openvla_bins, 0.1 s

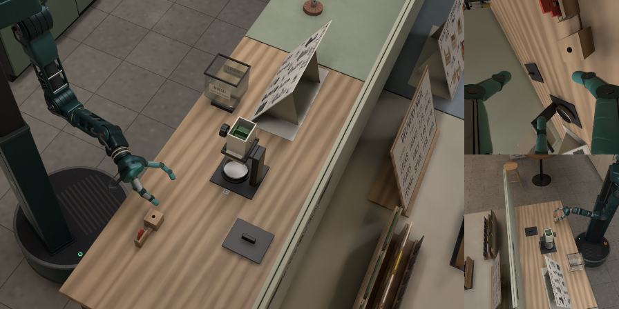R -242 121 1851, 69 67 29, 3 -43 90, 114, tips 0 -65 153, 56 33 152, -56 33 152. Base. Camera 1733, 5 -58 -81

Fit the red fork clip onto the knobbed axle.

118 143 125 135 124 134 197 128 128 128 128 128 128 128 128 128 128 128 128
